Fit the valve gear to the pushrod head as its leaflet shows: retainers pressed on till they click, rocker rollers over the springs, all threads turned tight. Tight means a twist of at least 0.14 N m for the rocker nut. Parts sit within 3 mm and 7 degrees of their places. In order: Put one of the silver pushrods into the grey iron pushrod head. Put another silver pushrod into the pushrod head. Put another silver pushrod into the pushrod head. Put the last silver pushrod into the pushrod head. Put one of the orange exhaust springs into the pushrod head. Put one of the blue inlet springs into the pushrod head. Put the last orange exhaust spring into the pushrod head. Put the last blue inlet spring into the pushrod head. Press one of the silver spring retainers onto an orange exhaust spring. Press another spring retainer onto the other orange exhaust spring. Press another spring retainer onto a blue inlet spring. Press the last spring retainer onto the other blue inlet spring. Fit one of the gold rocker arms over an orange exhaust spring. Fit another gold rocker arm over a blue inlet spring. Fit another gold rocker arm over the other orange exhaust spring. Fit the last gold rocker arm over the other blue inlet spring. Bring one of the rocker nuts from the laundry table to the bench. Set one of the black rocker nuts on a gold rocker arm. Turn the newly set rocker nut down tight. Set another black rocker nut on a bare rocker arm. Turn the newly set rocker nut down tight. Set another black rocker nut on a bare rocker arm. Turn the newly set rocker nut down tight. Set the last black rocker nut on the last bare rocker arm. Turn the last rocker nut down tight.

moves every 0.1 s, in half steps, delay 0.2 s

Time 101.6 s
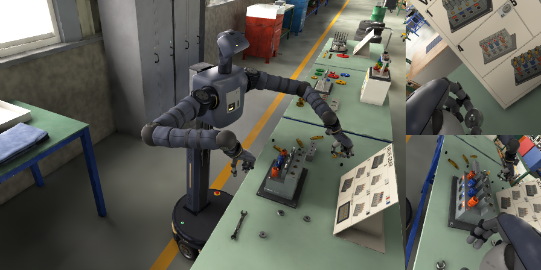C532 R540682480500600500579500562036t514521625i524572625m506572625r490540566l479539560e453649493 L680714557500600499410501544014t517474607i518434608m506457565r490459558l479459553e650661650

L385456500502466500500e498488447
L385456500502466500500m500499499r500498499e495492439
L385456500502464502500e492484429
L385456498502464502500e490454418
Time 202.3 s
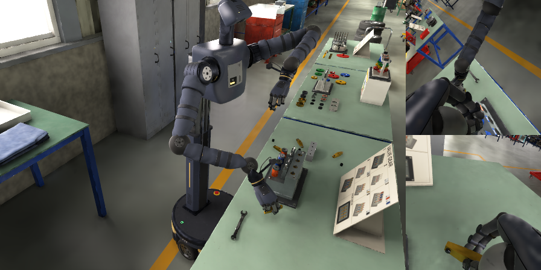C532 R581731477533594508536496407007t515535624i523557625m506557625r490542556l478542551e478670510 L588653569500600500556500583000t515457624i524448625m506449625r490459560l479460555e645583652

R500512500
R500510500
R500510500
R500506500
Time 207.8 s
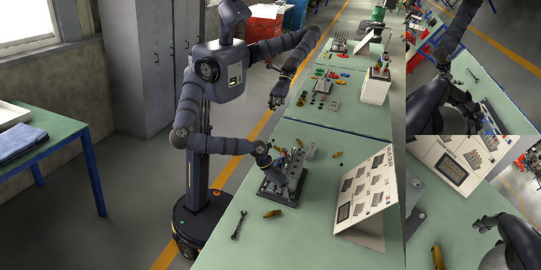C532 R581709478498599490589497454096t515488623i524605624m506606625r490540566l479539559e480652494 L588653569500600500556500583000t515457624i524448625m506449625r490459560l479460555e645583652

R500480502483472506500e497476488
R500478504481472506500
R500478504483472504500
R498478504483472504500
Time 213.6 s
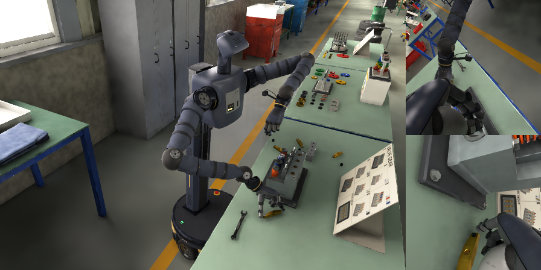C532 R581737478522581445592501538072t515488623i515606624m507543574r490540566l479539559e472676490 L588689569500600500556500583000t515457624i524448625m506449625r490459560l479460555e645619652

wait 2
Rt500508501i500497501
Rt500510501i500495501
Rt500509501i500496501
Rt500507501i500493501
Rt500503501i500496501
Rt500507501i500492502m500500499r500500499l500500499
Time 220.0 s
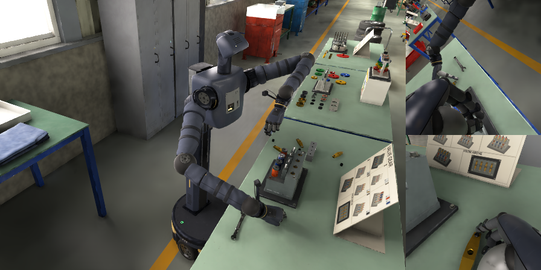C532 R581738476512581557598500479071t515488623i515604624m507544574r490540564l479539559e484681490 L588689569500600500556500583000t515457624i524448625m506449625r490459560l479460555e645619652

R500488500
R500478500
R500472500
R500472500
R500472500
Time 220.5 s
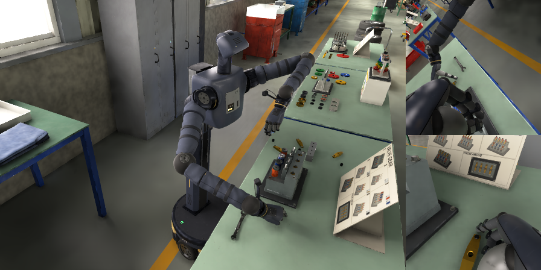C532 R581736476512581557598500479071t515488623i515604624m507544574r490540566l479539560e484680490 L588689569500600500556500583000t515457624i524448625m506449625r490459560l479460555e645619652

R500474500
R500474502
R500474500
R498482500
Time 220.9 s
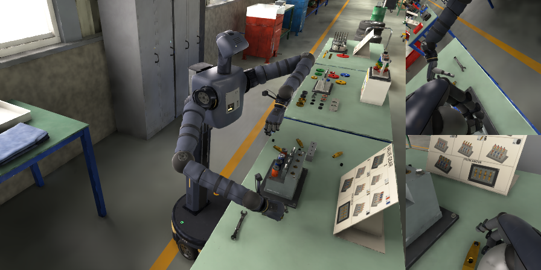C532 R581730476512581557598500479071t515488623i515604624m507544574r490540566l479539560e482678489 L588689569500600500556500583000t515457624i524448625m506449625r490459560l479460555e645619652

hold
R500500500
hold
hold
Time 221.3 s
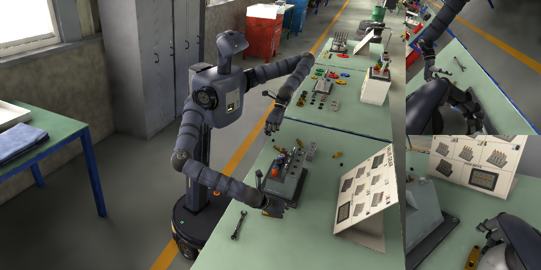C532 R580726476512581557598500479071t515488623i515604624m507544574r490540566l479539560e481677488 L588689569500600500556500583000t515457624i524448625m506449625r490459560l479460555e645619652

Ri501501500m499500504
Ri504501500m499503520
Ri507501500m498524542
Ri507501500m500547544
Ri505501500m501558530
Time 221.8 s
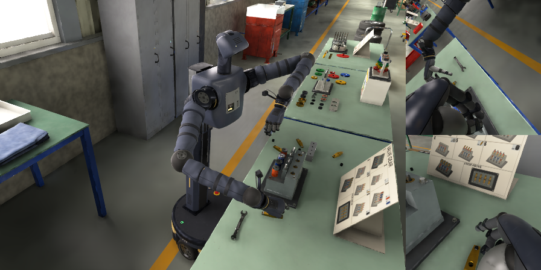C532 R581726476512581557598500479071t515488623i518605624m506544586r490540566l479539560e482677488 L588689569500600500556500583000t515457624i524448625m506449625r490459560l479460555e645619652

Rm502537511
Rm501522501
hold
Rt500503501i500497501m500497500
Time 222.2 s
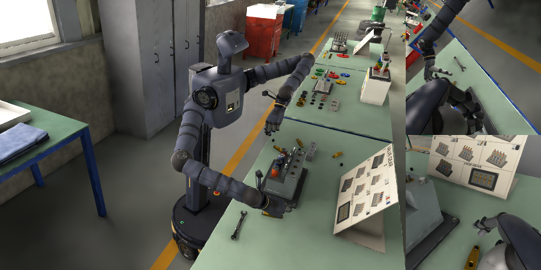C532 R581726476512581557598500479096t515488623i524606624m506600626r490540566l479539560e482677488 L588689569500600500556500583000t515457624i524448625m506449625r490459560l479460555e645619652

R502500500498490500500t500511501i500488501m500488500
R506498501492480501500
R510496501488468503500t500513500i500488500m500489500
R512496501484458500500t500511500i500489500m500488500
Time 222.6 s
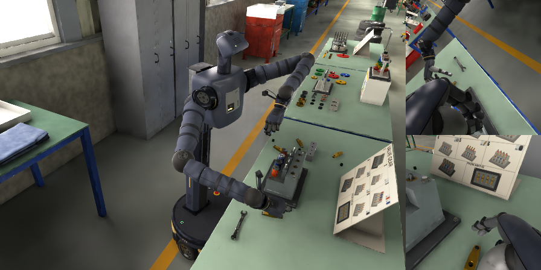C532 R581726476509582557599500485088t515495625i524598626m506597625r490540566l479539560e483677488 L588689569500600500556500583000t515457624i524448625m506449625r490459560l479460555e645619652

R512498501480450498500t500513500i500488500m500488500e559490493
R512498501478444497500t500514500i500488500m500488500
R514494504478442495500t500512500i500489500m500488500
R512496503479442493500t500510500i500488500m500488500
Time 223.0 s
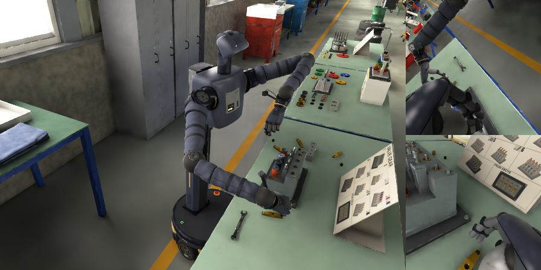C532 R583726476492589545598499518059t515509624i524584626m506583625r490540566l479539560e494676487 L588689569500600500556500583000t515457624i524448625m506449625r490459560l479460555e645619652

R510498503479440489500t500509500i500490500m500495500
R510498503481440488500t500507500i500494500m500495500
R510496503484442486500t500503500i500497500
R510496503484442484500m500498500
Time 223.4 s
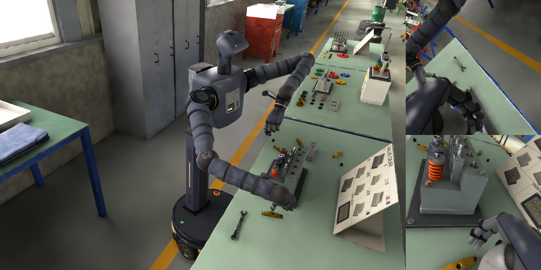C532 R585726476483596524580500560034t515522624i524570626m506571626r490540566l479539560e508674487 L588689569500600500556500583000t515457624i524448625m506449625r490459560l479460555e645619652

R508498501486442482500t501507498i500495499m500495498r500500499l500500499
R506500501488442480500t500501500i500499500m500499500r500500501l501500500e532486504
R506502501492446481500i500501500l501500500
R504504500494454483500t500498501m500502501r500500501l500500501
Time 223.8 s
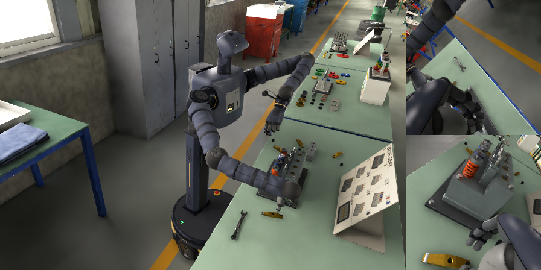C532 R587725476489599506546500589025t515527624i524566625m506567625r490540565l479539559e517673489 L588689569500600500556500583000t515457624i524448625m506449625r490459560l479460555e645619652

R504512500497468488500i500501500
R502518500499480494500
R500514502498488498500
hold
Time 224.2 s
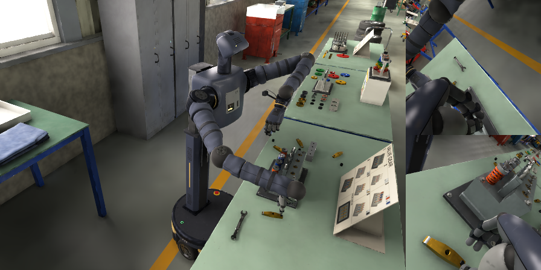C532 R588727475500600500517500599028t515525624i524568625m506568625r490540566l479539560e522671490 L588689569500600500556500583000t515457624i524448625m506449625r490459560l479460555e645619652

hold
R500512500500502500500
R500526500
R500530500
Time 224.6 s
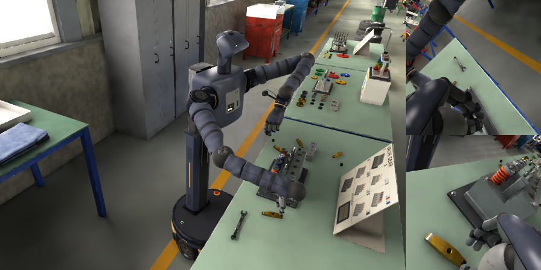C532 R588729475500600500513500599028t515525624i524568625m506568625r490540566l479539560e523672490 L588689569500600500556500583000t515457624i524448625m506449625r490459560l479460555e645619652

R500526500
R500524500
R500522500
R500514500
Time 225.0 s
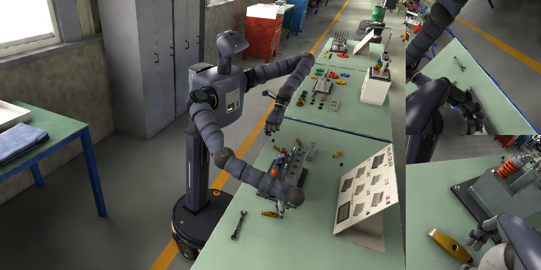C532 R588735476500600500514500599028t515525624i524568625m506568625r490540566l479539560e524674492 L588689569500600500556500583000t515457624i524448625m506449625r490459560l479460555e645619652

hold
hold
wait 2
Rt500505500i500496500m500495500
Ri500495500
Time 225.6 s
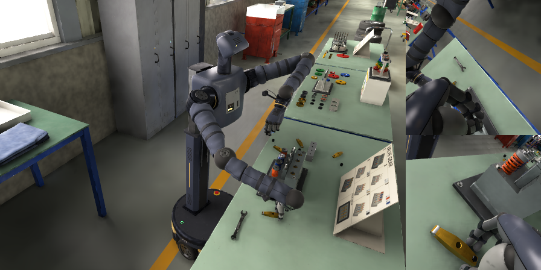C532 R588738475500600500514500599028t515525624i524568625m506568625r490540566l479539560e525675493 L588689569500600500556500583000t515457624i524448625m506449625r490459560l479460555e645619652

Rt500505500i500495500m500495500
Rt500505500i500495500m500494500
Ri500495500m500495500
Rt499500500i500499500m500494500
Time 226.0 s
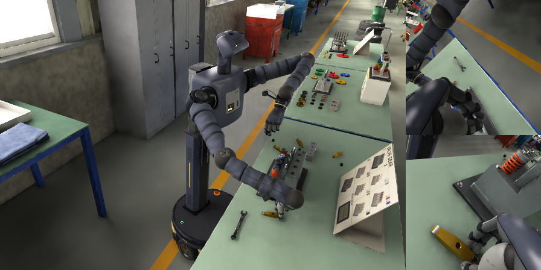C532 R588737475500600500514500599018t515530624i524563625m506563626r490540566l479539560e525675493 L588689569500600500556500583000t515457624i524448625m506449625r490459560l479460555e645619652

Rt500499500m500494500
Rt500506499i499496499m500498499l500500499
Rt501514496i499493498m500497497r500500497l500500497
Rt502521493i499491497m500495496l501500497
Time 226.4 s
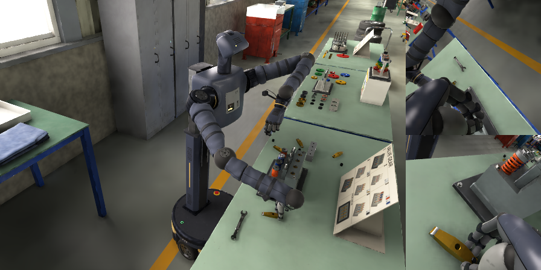C532 R588737475500600500514500599015t515529625i524562626m506558626r490540566l479539560e525675493 L588689569500600500556500583000t515457624i524448625m506449625r490459560l479460555e645619652

R500496500i499491497m500493496
R500476500t502518494i498490497m499491496r500500497l501501497
R500450502
R501424506502502498500r500500497
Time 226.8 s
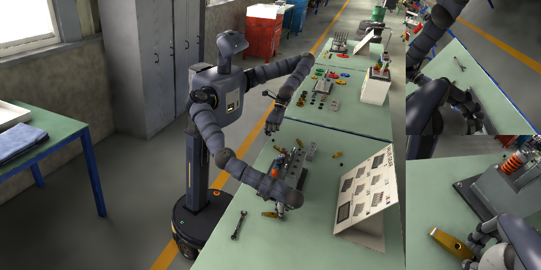C532 R588735475500600500514500599012t515533624i524561626m507559625r491540563l479539557e525675492 L588689569500600500556500583000t515457624i524448625m506449625r490459560l479460555e645619652

R505406513r500500497l500500498e480462480
R511394524500504500500
R516390536500508502500r499500497l500500498
R524398555500512500500
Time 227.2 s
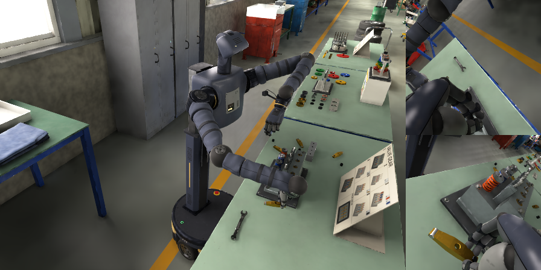C532 R589719477501600500515500599012t515533624i523561626m506559625r491540560l479540554e521670489 L588689569500600500556500583000t515457624i524448625m506449625r490459560l479460555e645619652

R532412572500514500500t503517494r500501498l500501498
R538432587502516500500
R543448596502518500500e514490502
R541460592500518500500m500492497r499501499l500501499e514492504
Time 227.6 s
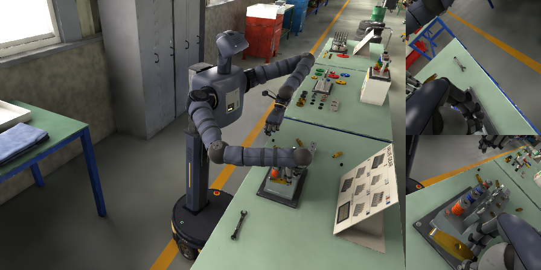C532 R595697491501600499525501597012t515533624i523561626m506559625r490541557l479541552e519664487 L588689569500600500556500583000t515457624i524448625m506449625r490459560l479460555e645619652

R535470579500514500500e519496506
R524496555502510500500e513504506
R513516530502506500500r500502499
R505516511
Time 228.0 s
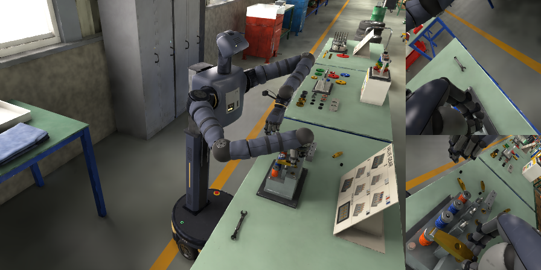C532 R604690510500600499536501593012t515533624i523561626m506559625r490542556l478542551e523662488 L588689569500600500556500583000t515457624i524448625m506449625r490459560l479460555e645619652

hold
hold
hold
R500504500504502500500
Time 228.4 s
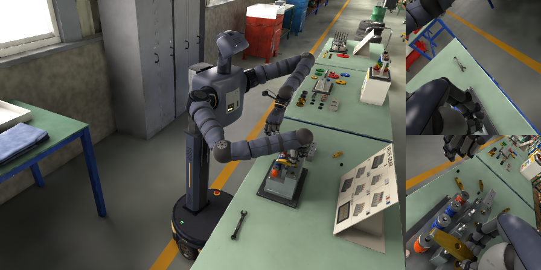C532 R605692512500600500537500593012t515533624i523561626m506559625r490543556l478542551e523663488 L588689569500600500556500583000t515457624i524448625m506449625r490459560l479460555e645619652

R500508500508504503500
R500510500508502503500
R502510500506500503500
R500510500
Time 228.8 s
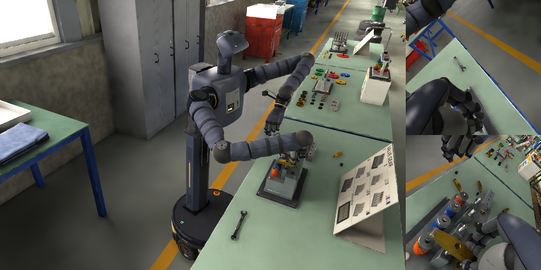C532 R605694512499600503539497592012t515533624i523561626m506559625r490543556l478542551e523664488 L588689569500600500556500583000t515457624i524448625m506449625r490459560l479460555e645619652

R500514502
R500518500
R500520500
R500520500
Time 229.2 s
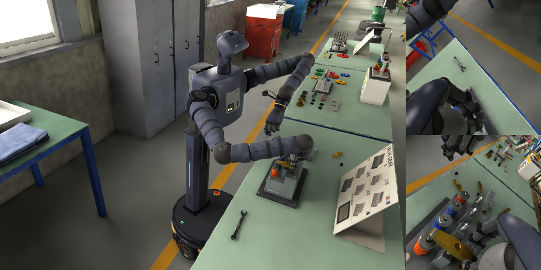C532 R605697512498600505539496592012t515533624i523561626m506559625r490543556l478542551e524666489 L588689569500600500556500583000t515457624i524448625m506449625r490459560l479460555e645619652

R498520500
R498512500
hold
hold
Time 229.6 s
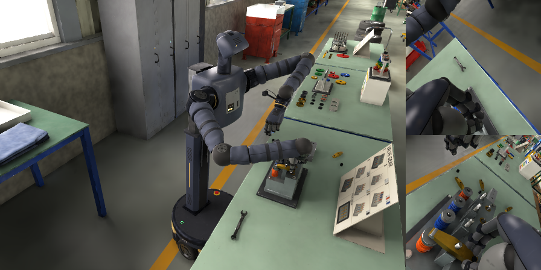C532 R605701512498600505539496592012t515533624i523561626m506558625r490543556l478542551e523668489 L588689569500600500556500583000t515457624i524448625m506449625r490459560l479460555e645619652

Rt502513496i499492497m500494497
Rt500504499i500497499m500498499
Rt500499500i500501500m500501500
R500500500t500498500i500502500m500502500
Rt500497500i499504500m500503500
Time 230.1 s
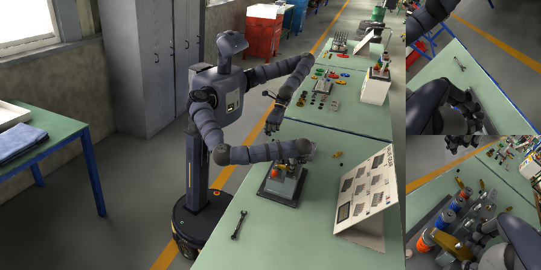C532 R605701512498600505539496592013t515532624i524561626m507559625r490543556l478542551e523668489 L588689569500600500556500583000t515457624i524448625m506449625r490459560l479460555e645619652

Rt500496500i500504500m500504500
Rt500495500i500505500m500507500r500498504l500498504
Rt500497500l500499503
Rt500499500i500501500r500498507l501498506
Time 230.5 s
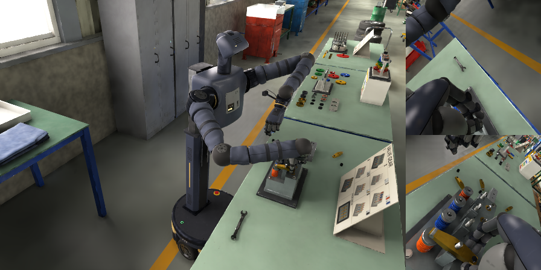C532 R605701512498600505539496592021t515528624i523565626m507563626r490543556l478542551e523668489 L588689569500600500556500583000t515457624i524448625m506449625r490459560l479460555e645619652

Rl500499503
Rl500500503
Rr500500502l500500502
R500496500r500500502
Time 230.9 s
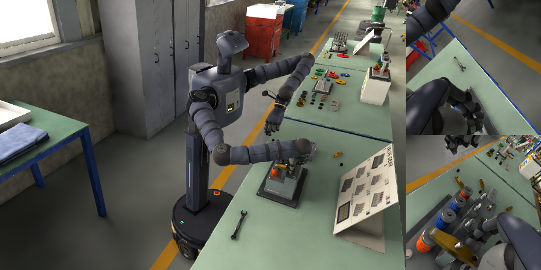C532 R605701512498600505539496592026t515526624i523567626m507568625r490541563l478540557e523668489 L588689569500600500556500583000t515457624i524448625m506449625r490459560l479460555e645619652

R500478500r500500502
R500456500l501500501
R500438502r500499501
R500428502
R500436500l500500501e507462495
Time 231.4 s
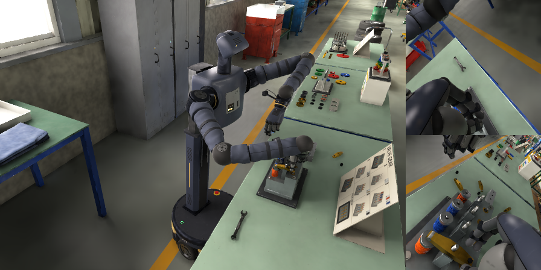C532 R605696512498600505539496592026t515526624i523567626m507568625r490541565l478540558e524666489 L588689569500600500556500583000t515457624i524448625m506449625r490459560l479460555e645619652

R500452500e504470497
R500474500
R500492500
hold
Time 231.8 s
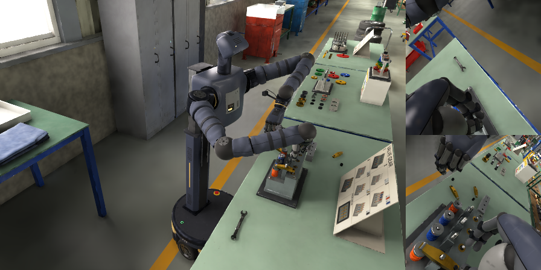C532 R605683512498600505539496592026t515526624i523567626m507568625r490540566l479540559e525659488 L588689569500600500556500583000t515457624i524448625m506449625r490459560l479460555e645619652

hold
B500500503
B500500512
B500500525
B500500538
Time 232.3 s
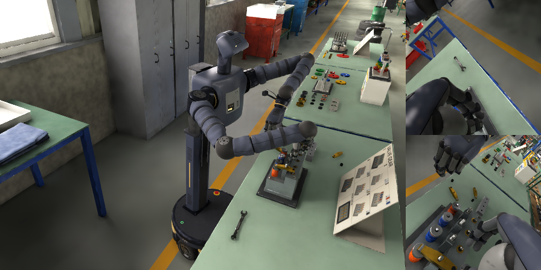C532 R605682513498600505538496592026t515526624i523567626m507568625r490540566l479540560e526659488 L588689570500600500555500583000t515457624i524448625m506449625r490459560l479460555e645619652

R503498504 B500500548
R503498504 L502500504 B500500558
B500500565
R500500502 B500500570
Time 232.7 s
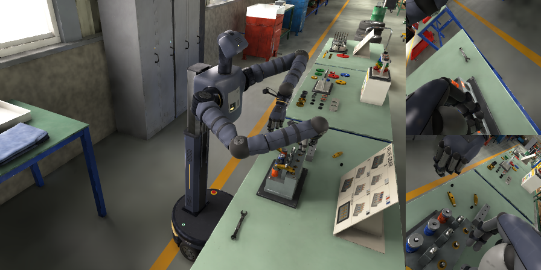C532 R618682525497600505526496596026t515526624i523567626m507568625r490540566l479540560e540659490 L594689579500600500544500590000t515457624i524448625m506449625r490459560l479460555e641619665

R500500502 B500500573
B500500575
B500500573
B500500569
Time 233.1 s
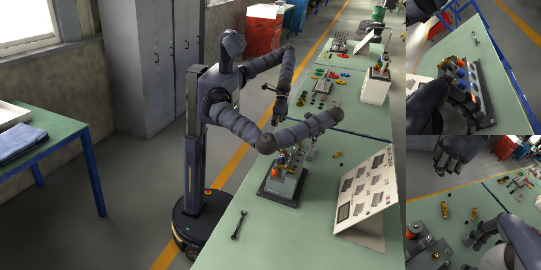C532 R637682549496600504505496600026t515526624i523567626m507568625r490540566l479540560e567659497 L601689596500600500524500597000t515457624i524448625m506449625r490459560l479460555e628619691

B499500563
B499500555
B500500545
B500500534
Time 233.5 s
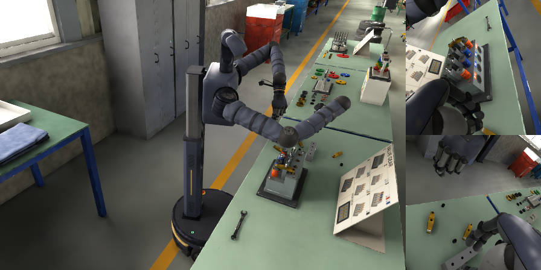C532 R648682575495600503484496599026t515526624i523567626m507568625r490540566l479540560e592659511 L603689614500600500503500600000t515457624i524448625m506449625r490459560l479460555e610619713

R500500496 B500500522
B500500509
R498500496 L500498496
hold
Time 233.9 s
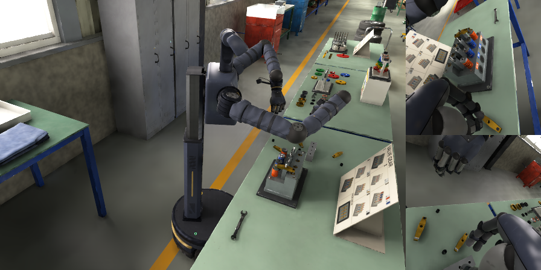C532 R652682587495600503475496597026t515526624i523567626m507568625r490540566l479540560e603659520 L603689622500600500494500600000t515457624i524448625m506449625r490459560l479460555e599619722

hold
hold
hold
R506502501500512500500t500499500i500501500m500501500 L505498523
